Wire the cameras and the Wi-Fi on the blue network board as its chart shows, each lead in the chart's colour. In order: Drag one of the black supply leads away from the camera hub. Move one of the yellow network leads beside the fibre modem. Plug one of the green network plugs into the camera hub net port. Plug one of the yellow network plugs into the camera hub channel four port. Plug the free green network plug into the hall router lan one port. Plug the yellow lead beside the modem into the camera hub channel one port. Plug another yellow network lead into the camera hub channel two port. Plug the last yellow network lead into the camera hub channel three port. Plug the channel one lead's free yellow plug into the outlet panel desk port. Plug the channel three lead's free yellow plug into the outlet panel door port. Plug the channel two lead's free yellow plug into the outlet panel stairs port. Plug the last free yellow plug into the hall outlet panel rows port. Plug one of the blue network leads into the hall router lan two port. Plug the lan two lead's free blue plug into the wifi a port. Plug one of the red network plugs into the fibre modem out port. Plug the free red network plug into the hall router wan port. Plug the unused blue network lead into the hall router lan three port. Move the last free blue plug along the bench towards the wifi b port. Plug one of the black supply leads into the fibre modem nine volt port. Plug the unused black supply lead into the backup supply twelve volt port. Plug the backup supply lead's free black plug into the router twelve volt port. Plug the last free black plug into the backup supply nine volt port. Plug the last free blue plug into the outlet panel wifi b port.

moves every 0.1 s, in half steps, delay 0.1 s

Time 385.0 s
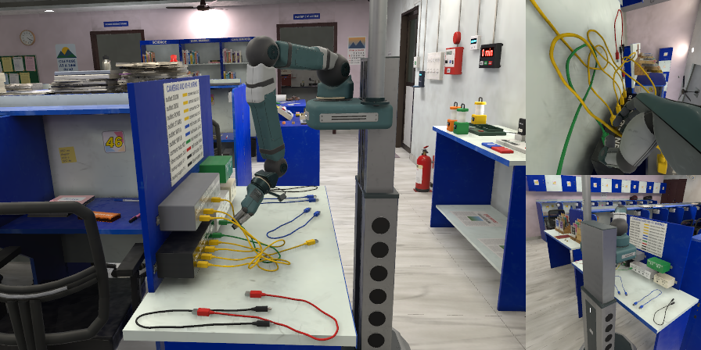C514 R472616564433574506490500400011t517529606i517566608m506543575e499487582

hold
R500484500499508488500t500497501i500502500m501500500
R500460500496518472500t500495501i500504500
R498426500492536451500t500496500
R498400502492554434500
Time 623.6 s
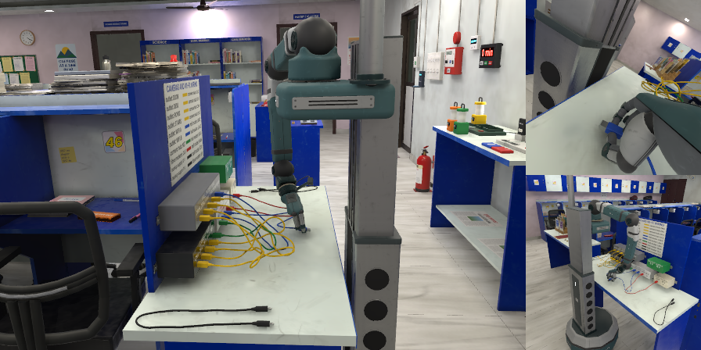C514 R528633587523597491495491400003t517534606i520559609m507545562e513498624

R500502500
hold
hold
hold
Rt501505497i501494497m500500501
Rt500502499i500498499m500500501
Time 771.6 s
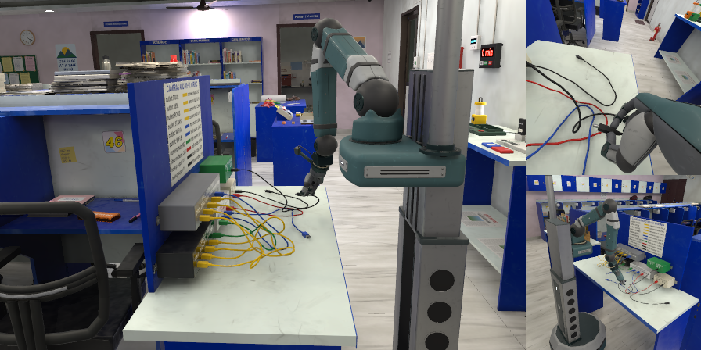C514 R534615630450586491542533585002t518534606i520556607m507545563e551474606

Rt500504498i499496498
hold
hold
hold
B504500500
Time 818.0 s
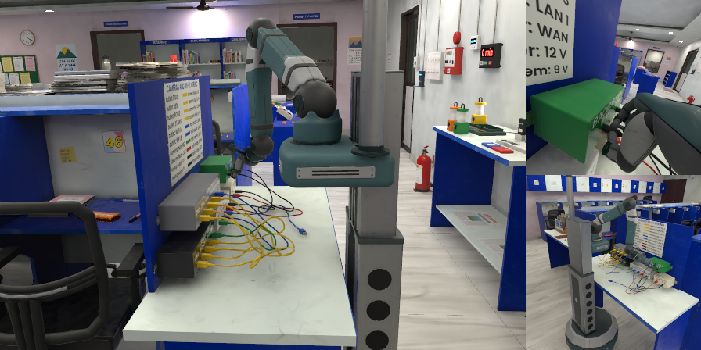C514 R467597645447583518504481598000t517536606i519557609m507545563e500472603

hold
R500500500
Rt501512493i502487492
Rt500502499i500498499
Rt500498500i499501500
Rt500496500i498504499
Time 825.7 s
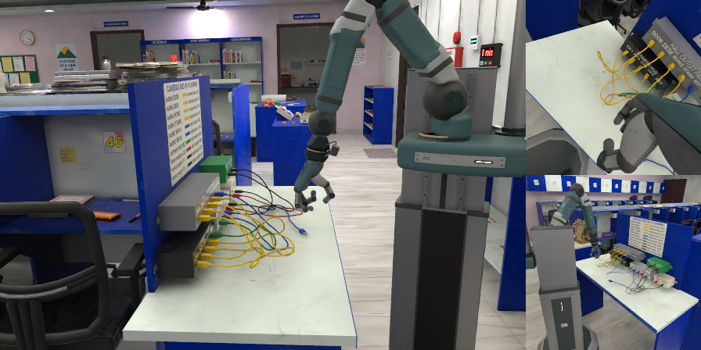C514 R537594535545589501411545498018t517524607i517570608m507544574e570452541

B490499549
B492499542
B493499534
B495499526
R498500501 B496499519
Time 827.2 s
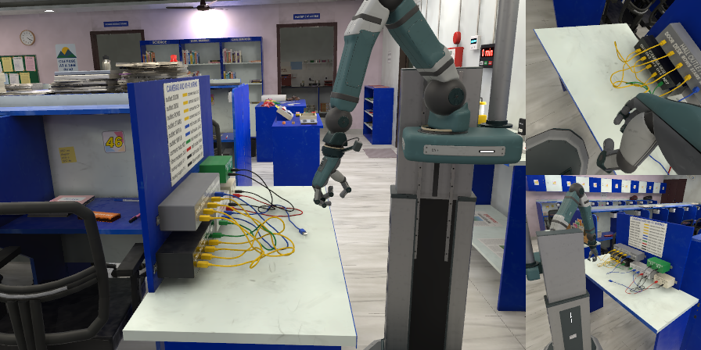C514 R551594552544589510413545482018t517524607i517570608m507544574e582452559

B433501497
B435501497
B441501497
R500500500 B448501498
B459501499
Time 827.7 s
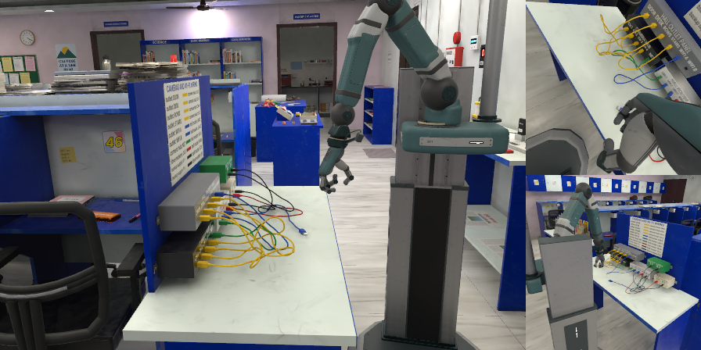C514 R560594588544589509413545482018t517524607i517570608m507544574e593452597

B471501500
B483501501
B494501500
B499501496
B501501488
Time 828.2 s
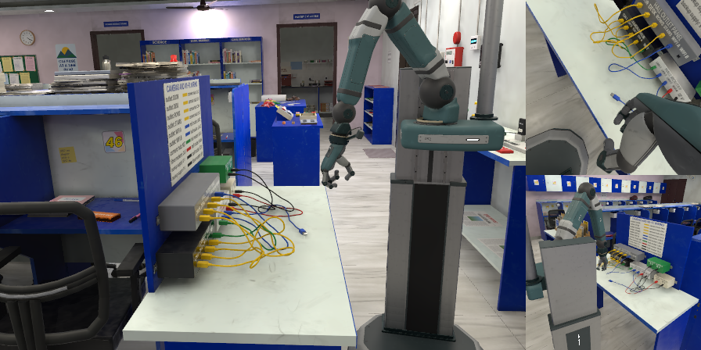C514 R562594596544589509412545483018t517524607i517570608m507544574e595452606

B500501480
B499501471
B498501463
R501500502 B498501456
B498501449
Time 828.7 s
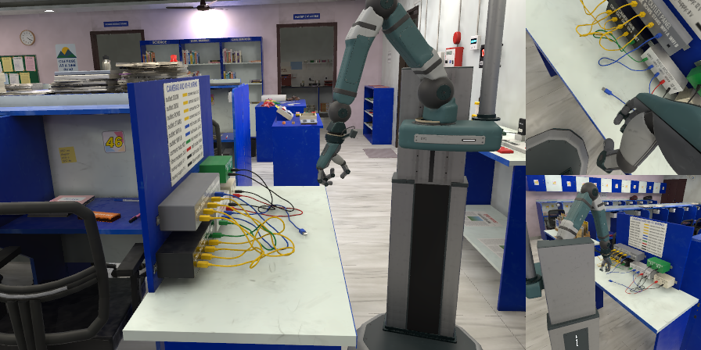C514 R559594606545589504411545493018t517524607i517570608m507544574e592452612

B498501443
B498501437
B497501432
B497501426
R499500503500502500500 B497501423
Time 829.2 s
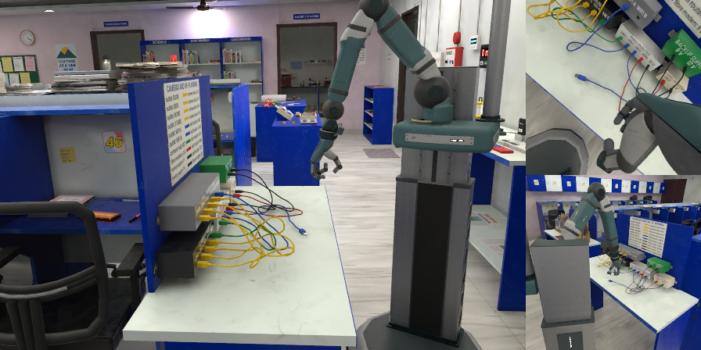C514 R557594626545589495412545511018t517524607i517570608m507544574e591452624

B497501419
B497501416
B497501414
B497501413
B496501412
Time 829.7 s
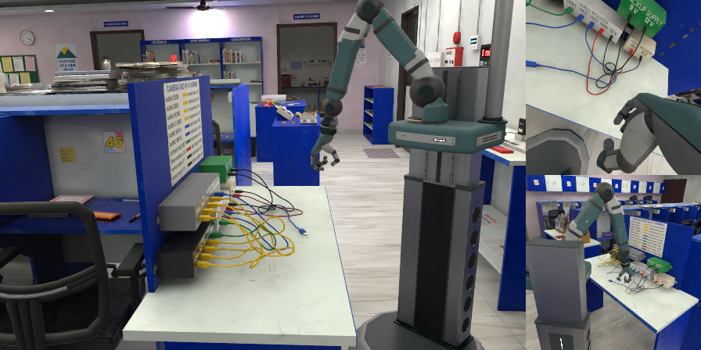C514 R561594658541589480420545540018t517524607i517570608m507544574e593452646

B496501412
B497501413
B497501415
B497501416
B497501419
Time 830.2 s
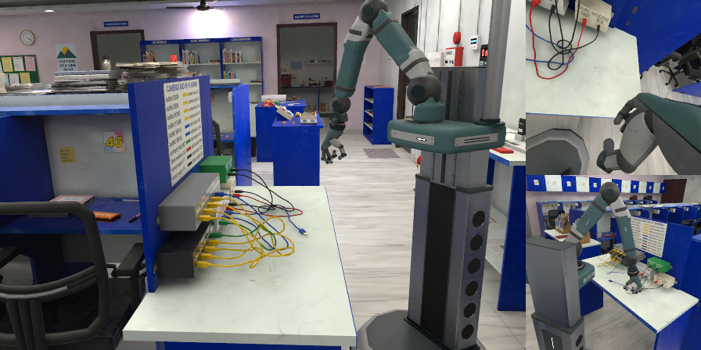C514 R575594685532589468436545562018t517524607i517570608m507544574e602452664

B498501422
B498501427
B498501431
B498501437
B498501443
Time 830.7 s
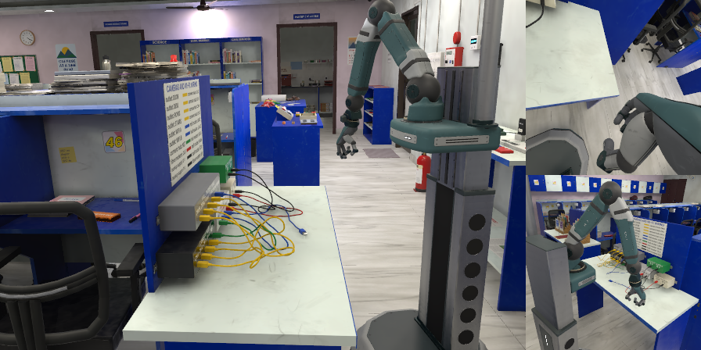C514 R591594702524589461453545576018t517524607i517570608m507544574e611452674

B498501449
R498500498 B499501456
B499501463
B499502470
B500502478
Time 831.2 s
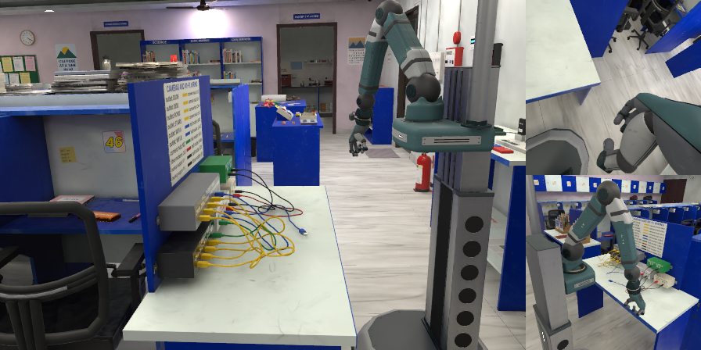C514 R603594711517589458466545582018t517524607i517570608m507544574e619452681

R500498500500498500500 B500502486
hold
hold
hold
R500498500 B500500500
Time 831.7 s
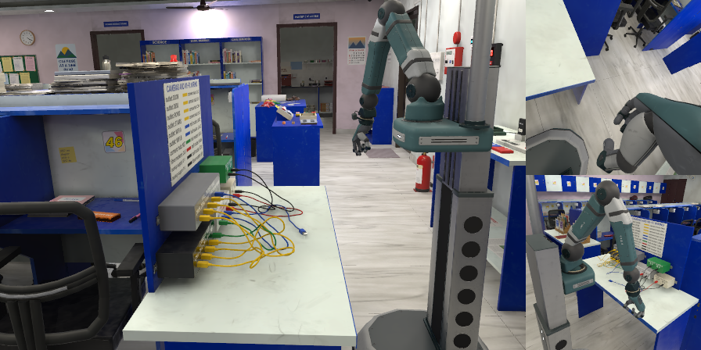C514 R606594712516589458468545583018t517524607i517570608m507544574e622452682

R500490500e500490500
R500476500e500476500
R500464500e500464500
R500452500e502456496
R500446500e503450492
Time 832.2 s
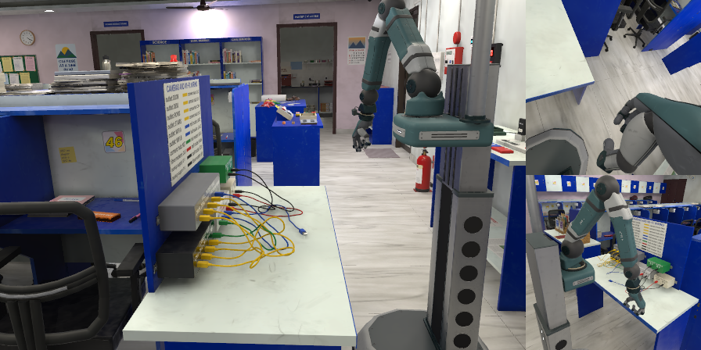C514 R606588712516589458468545583018t517524607i517570608m507544574e622447682

R500450500e502452496
R500454500e500456498
R500460500e500458502
R500458500e500458502
R500458500e500458502
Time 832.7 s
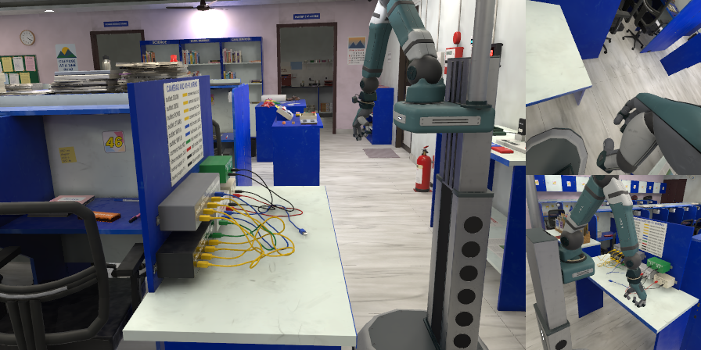C514 R606575712516589458468545583018t517524607i517570608m507544574e622433681

R500456500e500456500
R500458500e500458500
R500458500e500458500
R500458500e500458500
R500458500e500458500
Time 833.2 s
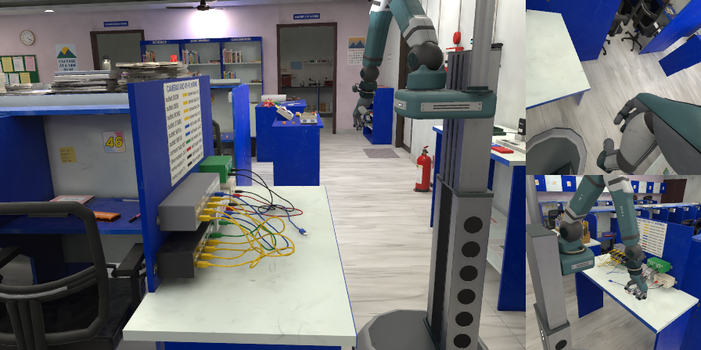C514 R606565713516589458468545583018t517524607i517570608m507544574e622424680

R500458500e500458500
R500460500e498460502
R500464500e497462506
R500476500e495472513
hold
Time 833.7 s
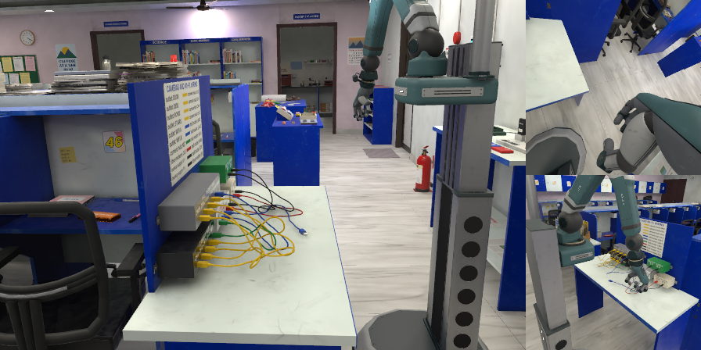C514 R606554713516589458468545583018t517524607i517570608m507544574e622412682

hold
hold
hold
hold
hold
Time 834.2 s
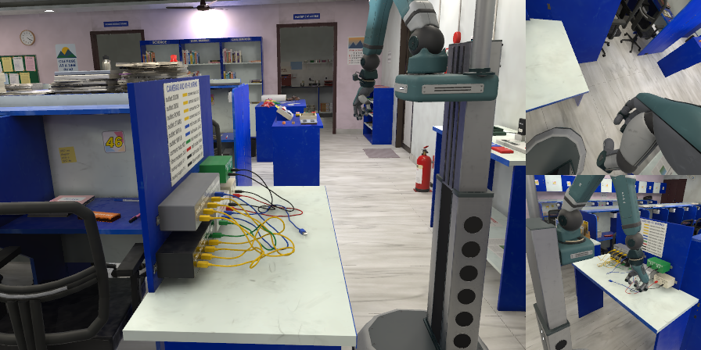C514 R606554712516589458468545583018t517524607i517570608m507544574e622412682

B507500500
B519500501
B533500501
B546500499
B555500500
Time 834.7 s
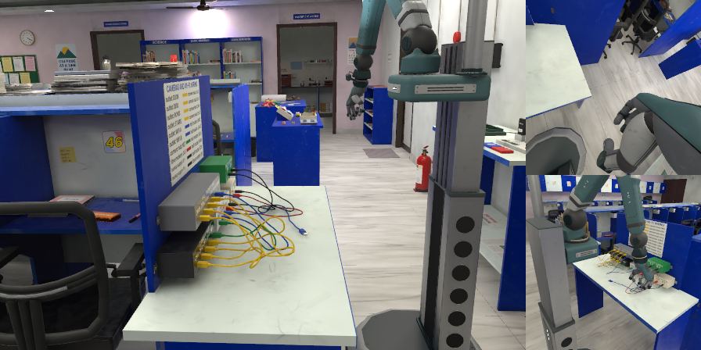C514 R593554713517589458467545583018t517524607i517570608m507544574e609412683

B562499501
B565499503
B565499504
B561500506
B554500505
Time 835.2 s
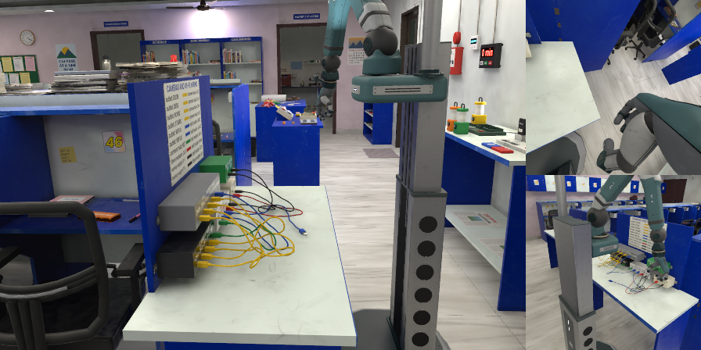C514 R560554715518589458466545582018t517524607i517570608m507544574e576412685

B544500504
B531499502
B517499502
hold
hold
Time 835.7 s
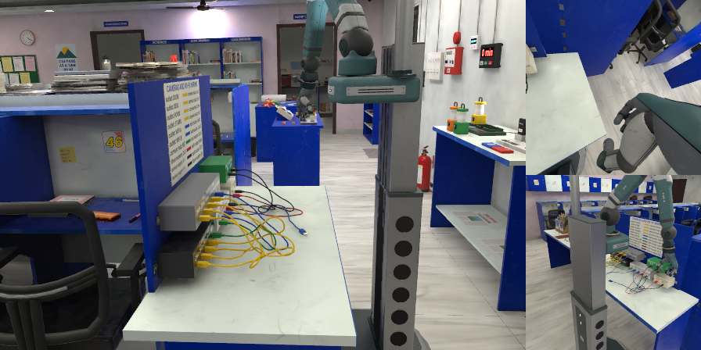C514 R545554716518589458466546582018t517524607i517570608m507544574e562412686

hold
hold
hold
hold
hold
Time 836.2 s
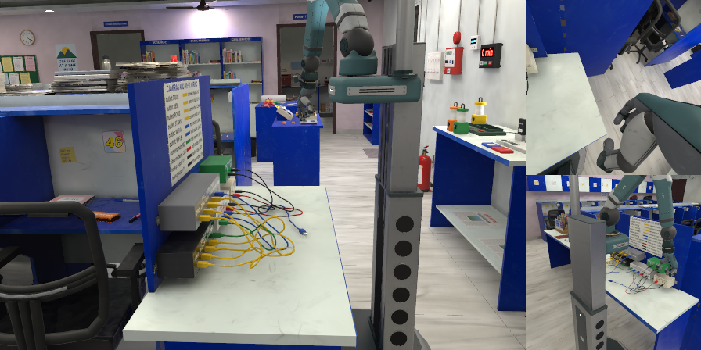C514 R545554716518589458465545582018t517524607i517570608m507544574e562412686

R499504490498494498500 B500500500
R496510478498484496500
R495520462496472494500
R496526448493460492500
R493534432489446491500
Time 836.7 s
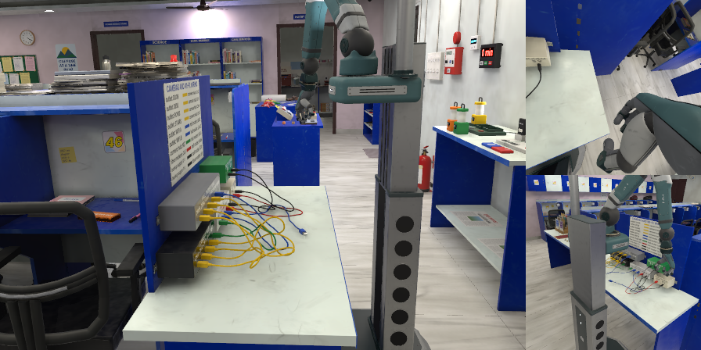C514 R545557710526587459455549575018t517524607i517570608m507544574e560413686

R490538418487436489500
R490542411487428489500
R489542409487424489500
R490542411487420489500
R491542408485416489500
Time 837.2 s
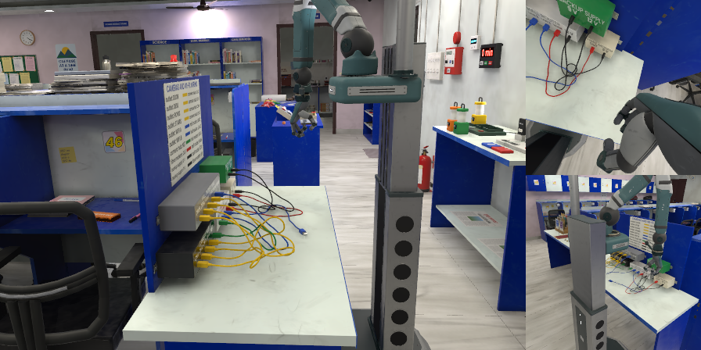C514 R544568687558579480425561525018t517524607i517570608m507544574e543421687

R491544408485412489500
R493544408485408491500
R494542410485402491500
R496542410485398489500
R496544412485394489500
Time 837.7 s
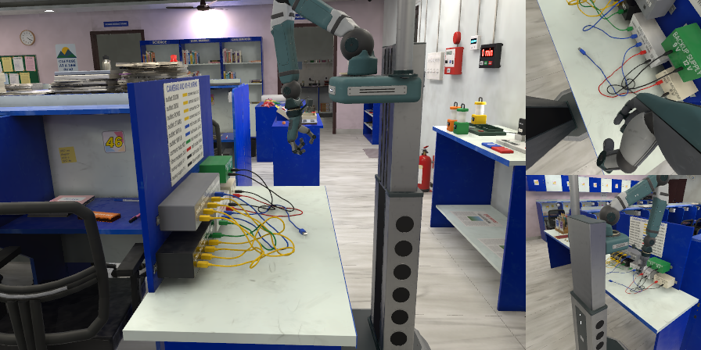C514 R542579664564573524441567455018t517524607i517570608m507544574e517434671

R498544412485390487500
R498544412485388485500
R498542414485386485500
R496542414485386483500
R496544414485388481500
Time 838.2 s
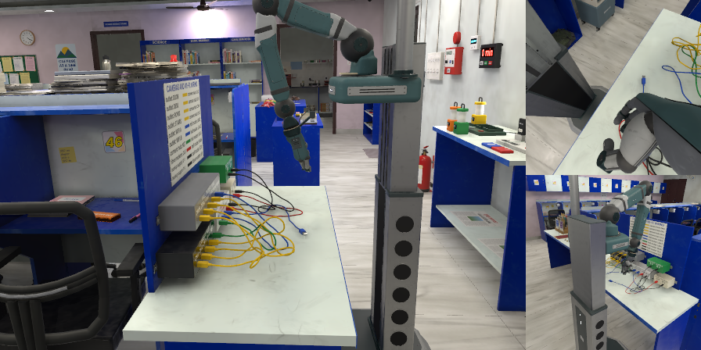C514 R540589644531572562509562422018t517524607i517570608m507544574e504445638

R496544414486392479500
R496544414486398477500
R494542414488404477500
R494542414490410475500
R494542414492416472500
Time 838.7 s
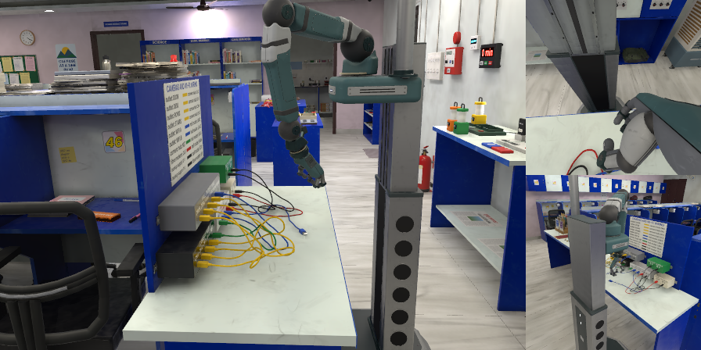C514 R537601618483578560584543467018t517524607i517570608m507544574e515461590

R496542414492422471500
R494542414492426471500
R494544414494432470500
R494548422494440468500
R495552430496446468500
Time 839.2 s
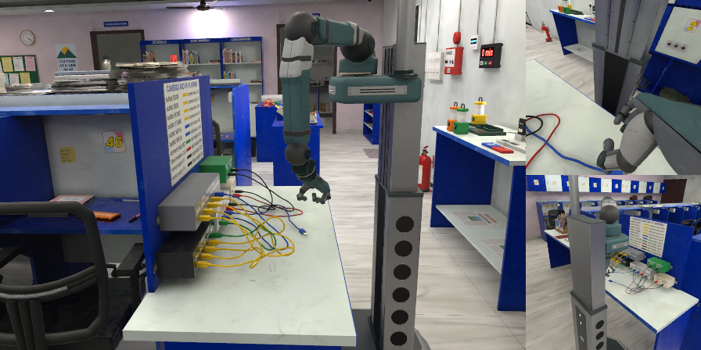C514 R536611597473587542596520520018t517524607i517570608m507544574e527472574

R496552444496456472500
R497548458496464476500
R498538476497476482500
R499528488497486488500
R500514496
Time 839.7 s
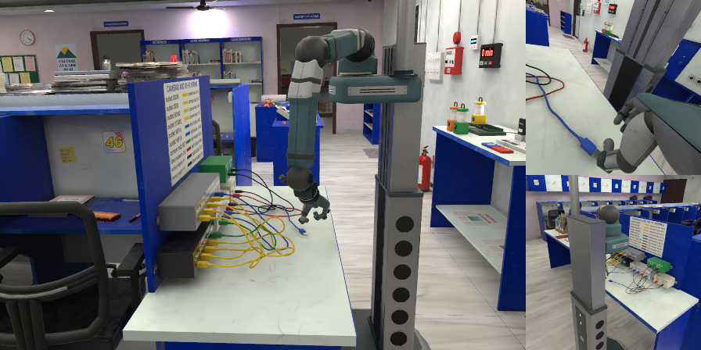C514 R536624585481593531586500551018t517524607i517570608m507544574e535491569

R500504498498498498500
R500500500
R500500502500500500500
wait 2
R500500500
hold
R498500502t500501500
R487502509500506500500t500504499i500497499
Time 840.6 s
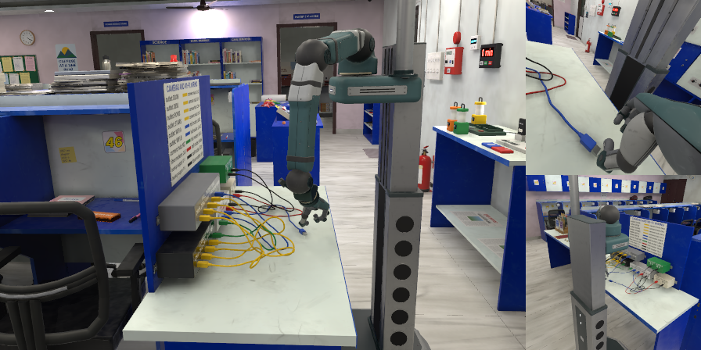C514 R536625585481593531586500552018t517524607i517570608m507544574e535491569

R473506520500514500500t500502500i500499500
R462514529500518500500t500504499i500496499m500500499
R460520531500520500500t500499500i500500501m500500501
R473528520500514500500t500502499i500497499m500500499
R491534509t500498500i500500501m500500501
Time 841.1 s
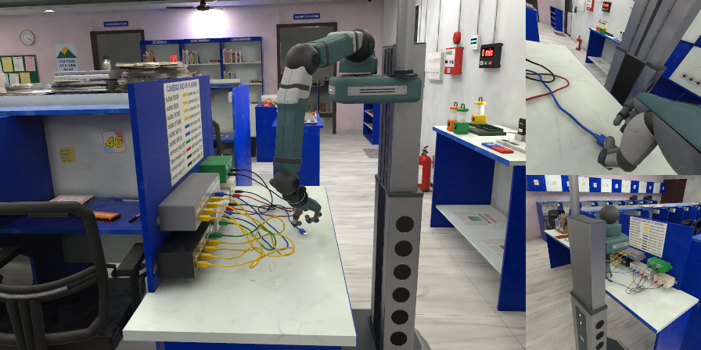C514 R528628591486593533592500540014t517527606i517567607m507544574e526496577

R500532500t500500501
R502526500t500499501i500501501
R500514500i500501500
R500506500
hold
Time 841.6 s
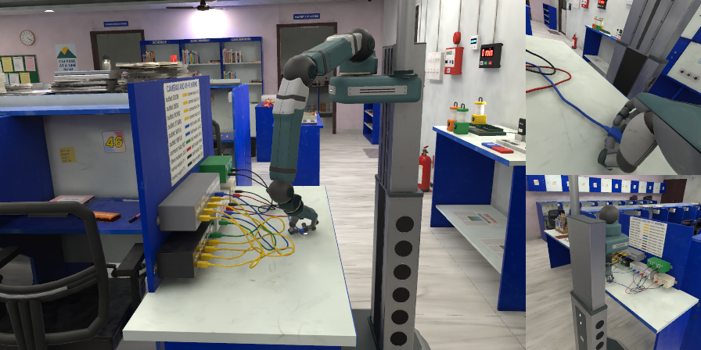C514 R527634591486593533592499539014t517526607i517567608m507544574e526502578

hold
Rm499500500
hold
Rm499499501
Rt501505500i501495500
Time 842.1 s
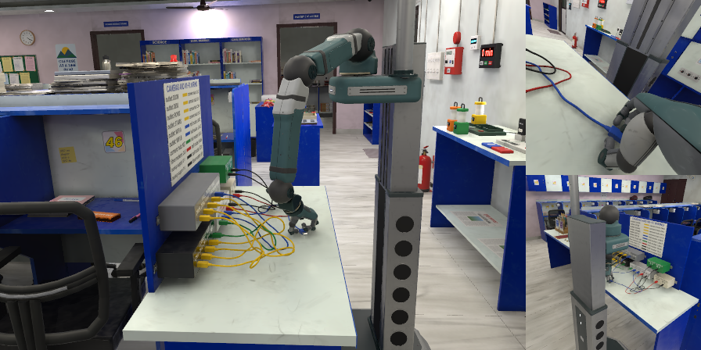C514 R527634591486593533592500539014t517526607i517568608m506544574e526502578

Rm500500501
Ri500495500
Ri500495500
Rt500501500i500495500
Rt500502500i501495500
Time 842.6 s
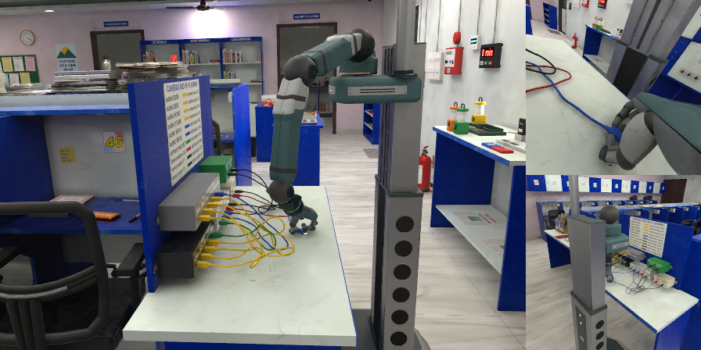C514 R528634591486593533592500539006t518531607i518561608m506543574e526502578

Rt500503500i501494500
Rt500501499i500497499
Rt500507496i501492495m500500498
Rt502514492i503487491m501500497
Rt502512493i503488492
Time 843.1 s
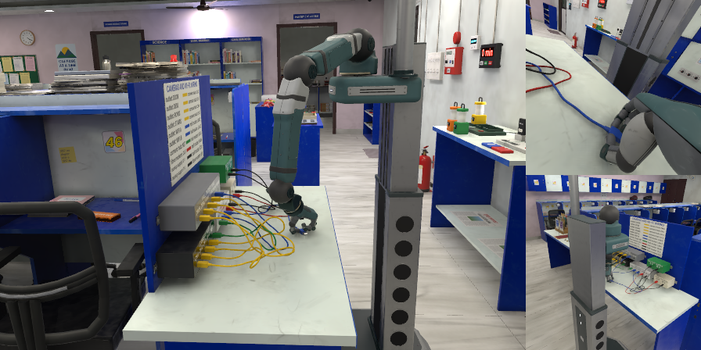C514 R528634591486593533592500539003t518532606i518558608m506543573e526502578

Rt501508496i502492495m500500497
R500498500t500506497i500493496m500500497
R500492500m500500497
R500484500m500500497
R500470500500502504500
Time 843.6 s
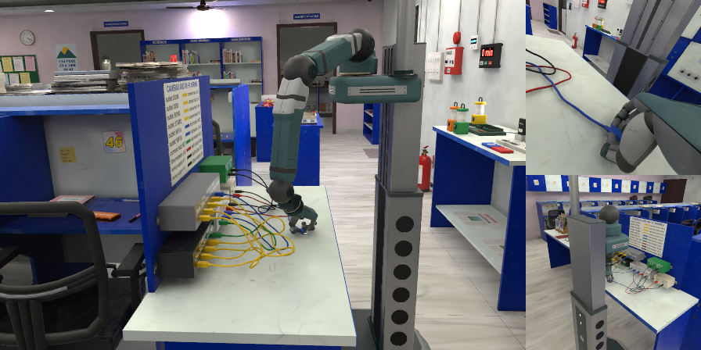C514 R528634591486593533592500539003t518533606i518559608m506543569e526501578

R500456500500506506500m500500497
R498448500501516516500
R498446500504528528500i502492495m500500497
R498448500503546542500t501508496i502490494m500501498
R498450500502560552500t501510495i502489493m500501498
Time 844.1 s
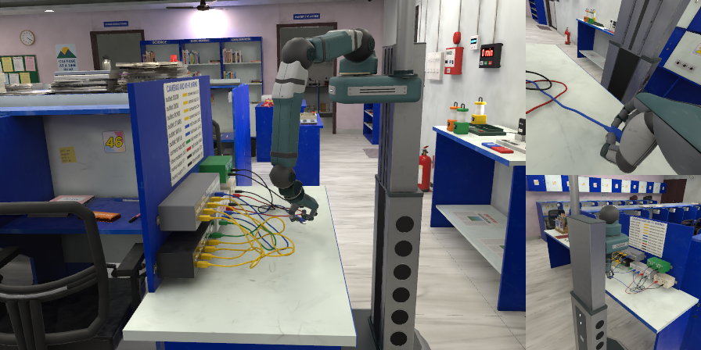C514 R527623591479591536595510529003t518533606i518559608m506543565e525488576

R496454502500570552500t501511494i502487492m500501499
R494456504498576550500t501513493i503486491m500501499
R489464513493582547500t501515492i503484490
R481472519491590545500
R474484528489596541500t502517491i503482489
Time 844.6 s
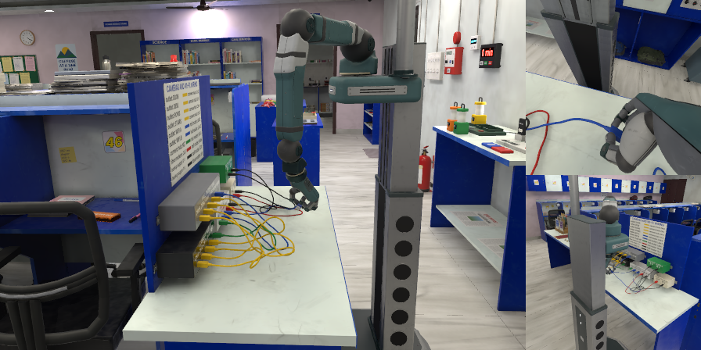C514 R525610593469578555576555464004t518533606i520558608m506545563e523466580

R468492534487602537500
R467496538482606535500
R467498538480608533500
R469498538478608530500
R469500538474608528500
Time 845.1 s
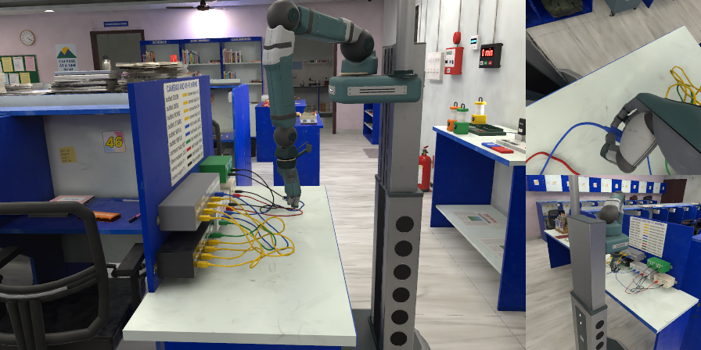C514 R519609601497580560506561421004t518533607i519558609m506545563e514461591

R470504536472604528500
R474508536468602526500
R482518529464596525500
R489530521460592525500
R497542512456586523500
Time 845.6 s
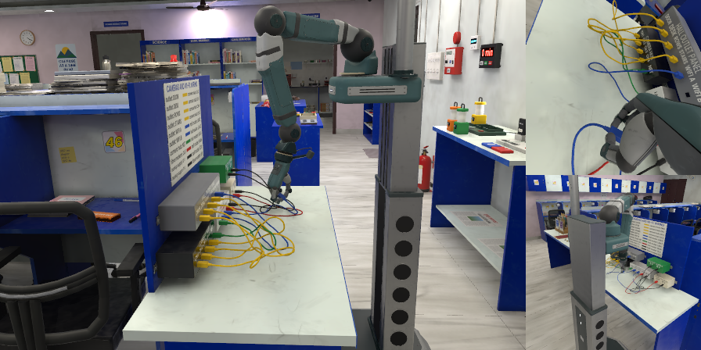C514 R513612609520596522420529448004t518533607i519558609m506545563e503469608

R501548508451580522500
R502552506451572520500
R504554506453560517500
R504556504463544515500
R502556504475528510500
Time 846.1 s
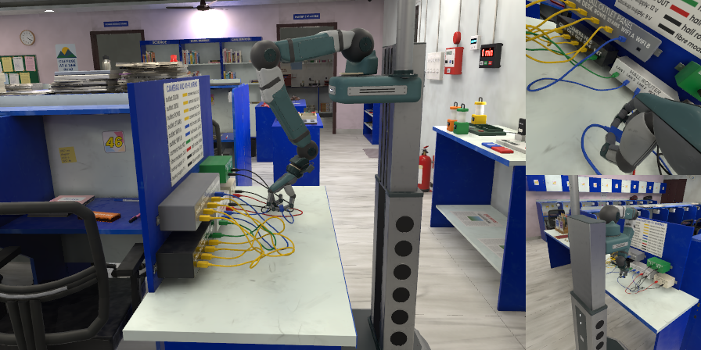C514 R512624608502596473400503503004t518533607i519558609m506545563e502497613

R502550502486514505500t501516491i503484489
R502542502t501514492i503485490
R500528502t501512493i502487491
R500516502t501508496i502490494m500500499
R500508500500500500500t501507497
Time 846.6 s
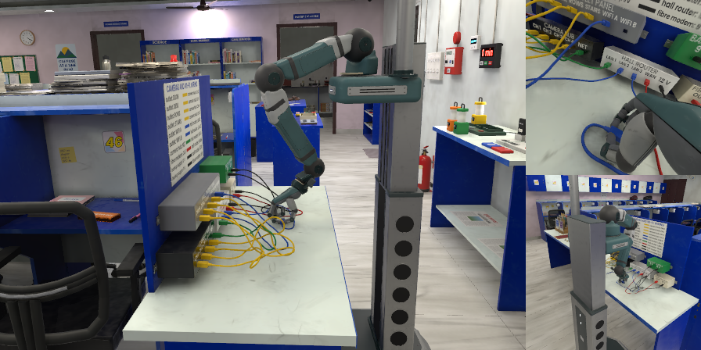C514 R512634608496593464401500512003t518533606i523558609m506545563e504507614

Ri496491494
hold
Rt502508496i500490494m500500501
Ri502491495
Rt501507497
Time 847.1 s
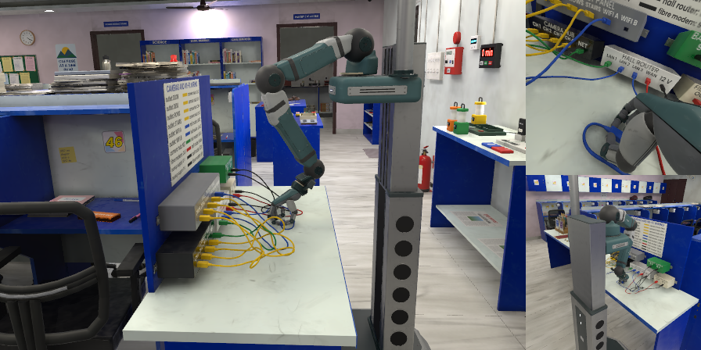C514 R512634608496593464401500512004t518533607i518558608m506545562e504508614

R500500502506492502500t500505498i501493497
R500500500516482501500t500504498i500494497
R498500498528464502500t500503498i500495497
R498500498540448503500t500502499i501496498m500499501
R498500498549434509500m500499502
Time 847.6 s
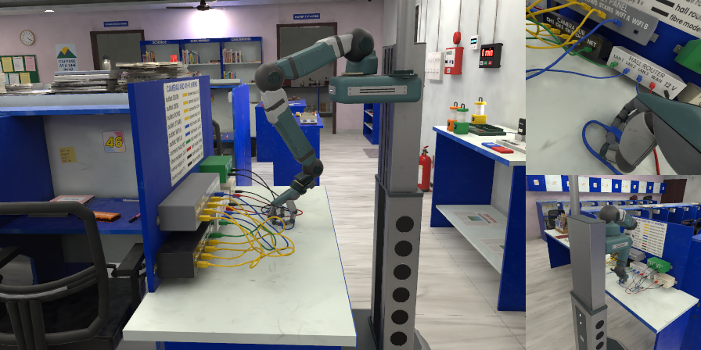C514 R512634609500598478400498494004t519533607i518558608m506545563e504504612

R500500498551428514500m500499503
R500500498550424521500m500500503
R500500496548424529500m500500503
R500500496545424539500
R502500498543426547500
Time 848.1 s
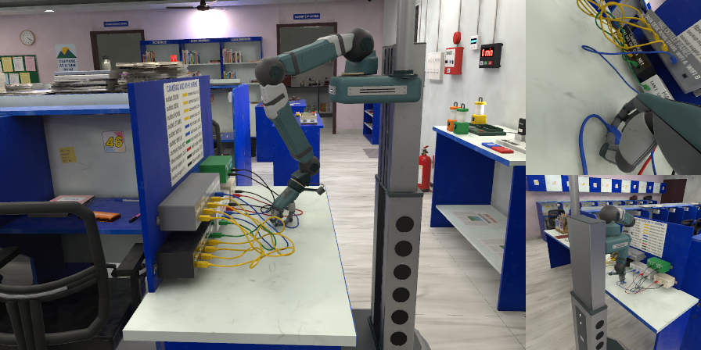C514 R511634610482597518425498434004t519533607i519558608m506544567e506503607

R504502500540434555500
R504504500536442562500
R504504500528456554500
R502504500517472539500m500500499
R502502500508486522500
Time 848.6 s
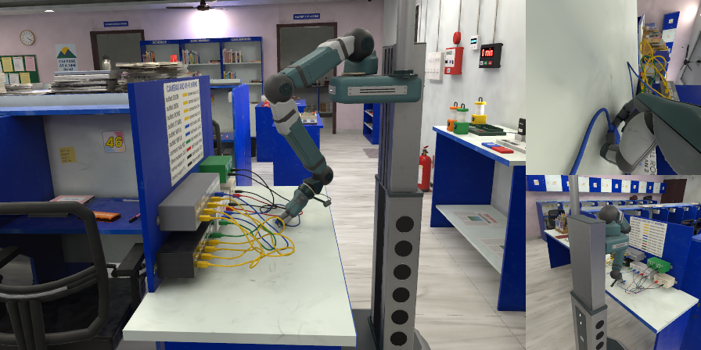C514 R509633610431568524468500405004t518533606i519559608m506544567e513519605

R500502500503496510500
hold
hold
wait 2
Rt500501499i500498499
Rt500499500i500501500
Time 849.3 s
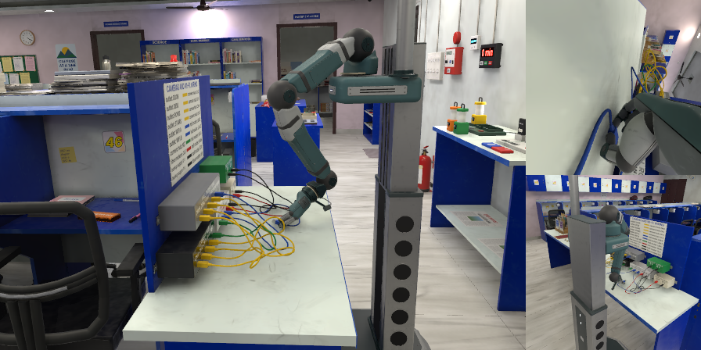C514 R509633609426563522471500404004t518533607i519559608m506544567e514520605

Rt500497501i500503500
Rt500495501i500504500
hold
hold
Rt501498500i500502500
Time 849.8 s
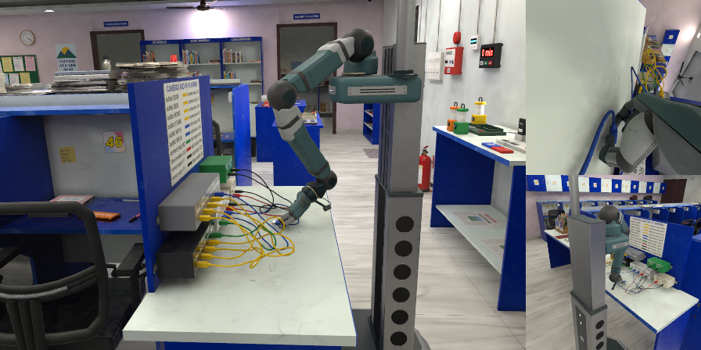C514 R509633609426563522471500404009t518529607i518562608m506544567e514520605

hold
Rt501498500
hold
Ri499501500
hold
Rt500503500i500497500m500499508
Rt500505500i500495500
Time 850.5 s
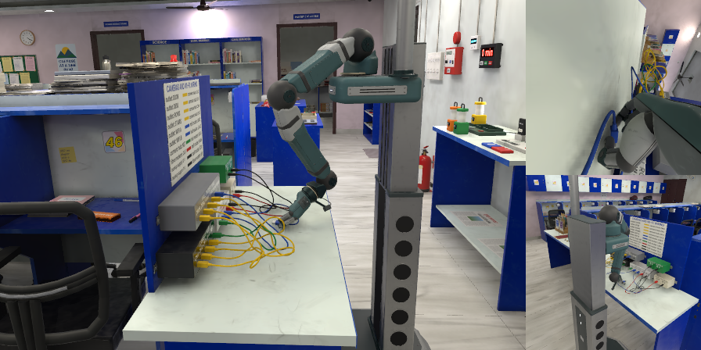C514 R509633609426563523471500404011t518527606i518564608m506544568e514520605

Ri501495500
Rt500504500i501495500
Rt500502500i500499500
Rt501503498i501495497m500500499
Rt501509495i502489494m500500497
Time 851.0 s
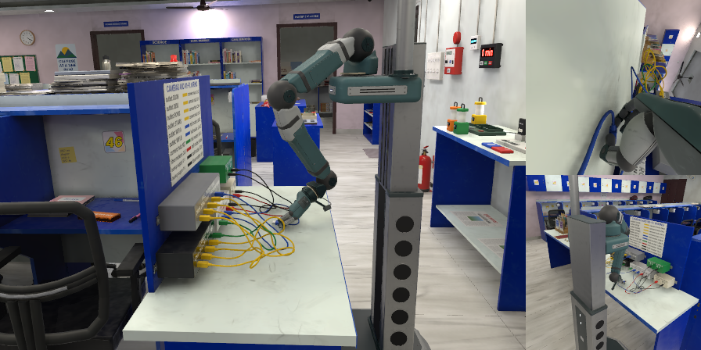C514 R509633609426563522471500404005t517532607i518560608m506543574e514520605

Rt501512493i502487492
Rt501508496i501492496m500500497
R500492500t501507497i502492497m500500497
R500482500t501508496i502491496m500500497
R500466500t500507496i501492496m500500497
